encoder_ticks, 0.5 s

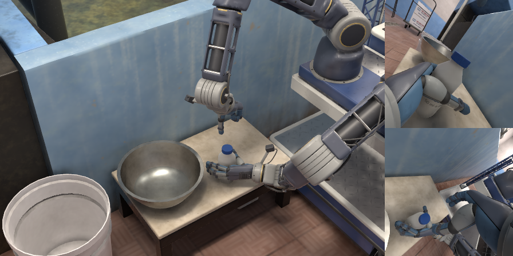R joints 23 51 29 108 145 -69 9, 565 -194 436, 0 0 -100, -94 -35 0, 60, tips 12 3 104, 20 76 106, 6 76 106, -8 34 56. L joints 2 110 31 96 -50 -80 48, 568 -222 272, 9 -99 -5, -100 -9 -2, 81, tips 12 11 103, 18 -90 104, 3 -89 105, -11 -89 102. Torso joints 140. Camera 1274 732 1433, -40 -64 -66, -84 55 -2
2309,2630,2375,3275,3698,1265,2147,60,12,3,104,20,76,106,6,76,106,-8,34,56,2070,3296,2406,3140,1483,1139,2593,81,12,11,103,18,-90,104,3,-89,105,-11,-89,102,140

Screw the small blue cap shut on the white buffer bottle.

2313,2617,2381,3277,3705,1254,2142,60,12,3,104,20,76,105,6,76,106,-8,34,56,2076,3294,2401,3145,1479,1136,2594,81,12,12,103,18,-90,104,3,-89,105,-10,-89,102,140
